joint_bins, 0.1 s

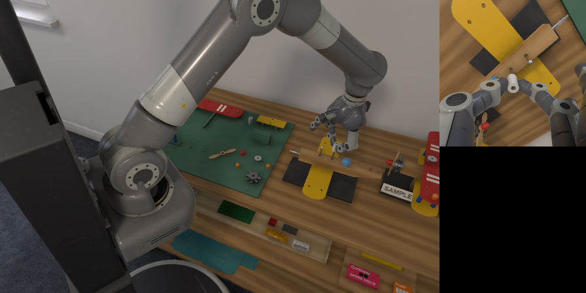R joints 3 41 -7 88 -6 60 -107, 677 -69 937, 3 6 -100, 25 97 7, 10, tips 0 -17 176, 30 97 176, 0 16 178, -30 95 176. Torso joints 772. Base. Camera -50 -518 1636, 40 63 -67, 84 -55 -2

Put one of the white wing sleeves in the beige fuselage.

128 128 128 128 128 128 128 0 128 128 128 128 128 128 128 128 128 128 128 128 128 128 128 128
